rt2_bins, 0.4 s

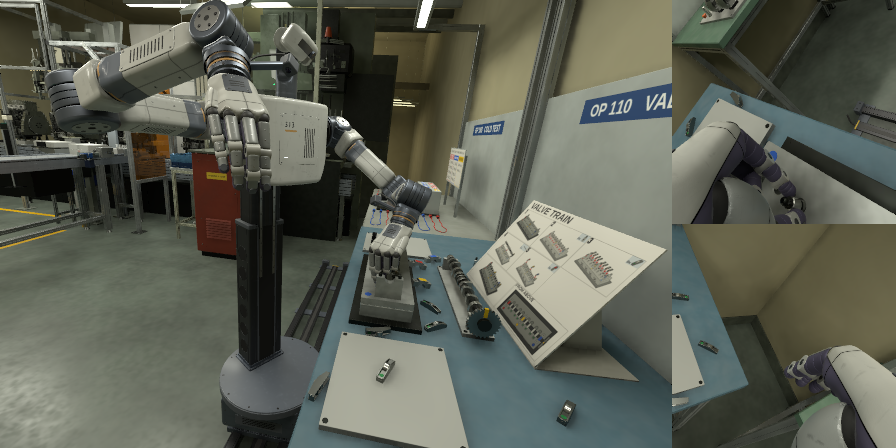R 545 -420 1207, 0 0 -100, 95 -30 0, 96, tips 15 -12 123, 21 106 124, 4 106 125, -13 107 122, -28 104 102. L 542 -62 939, 0 1 -100, -9 100 1, 5, tips 15 -31 124, 16 -57 126, 7 -45 63, -10 -42 56, -22 -42 50. Base. Camera 939 -646 1270, -67 69 -28, 71 71 7

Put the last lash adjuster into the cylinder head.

0 128 128 128 128 128 128 0 128 128 128 128 128 128 128 128 128 128 128 128 128 128 128 128 132 149 128 128 128 201 128 134 128 127 118 128 128 129 132 128 130 134 129 130 133 128 128 128
